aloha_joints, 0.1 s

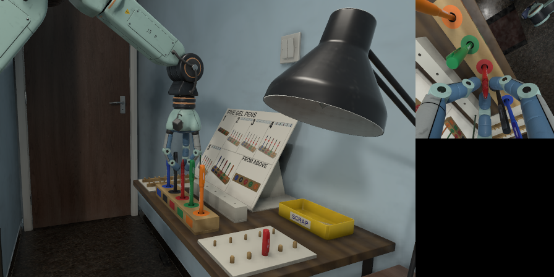R joints 1 16 95 1 57 -109, 479 -11 128, -1 0 -100, -30 96 1, 15, tips 0 -15 147, 14 8 147, -13 8 146. Torso joints 155. Base. Camera 31 -698 309, 60 79 -13, 79 -61 2
[0.026, 0.285, 1.662, 0.010, 1.003, -1.902, 0.11, 0.000, -0.015, 0.147, 0.014, 0.008, 0.147, -0.013, 0.008, 0.146, 0.155, 0.000, 0.000, 0.000]

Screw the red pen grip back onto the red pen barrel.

[0.026, 0.283, 1.665, 0.011, 0.999, -2.368, 0.10, 0.000, -0.015, 0.146, 0.013, 0.008, 0.147, -0.013, 0.008, 0.146, 0.155, 0.000, 0.000, 0.000]
